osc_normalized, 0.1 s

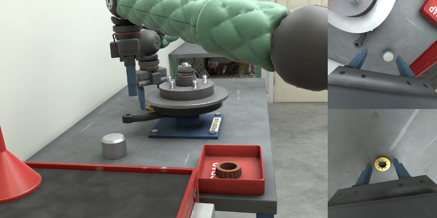R 744 -310 21, 0 0 -100, -90 -44 0, 61. L 809 8 160, 0 0 -100, 4 100 0, 81. Camera 827 935 373, -9 -95 -29, -99 12 -7

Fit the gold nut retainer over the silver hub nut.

[-0.001, -0.001, -0.014, 0.018, -0.009, -0.001, 0.63, 0.097, 0.072, -0.075, -0.001, 0.010, 0.063, -0.48]
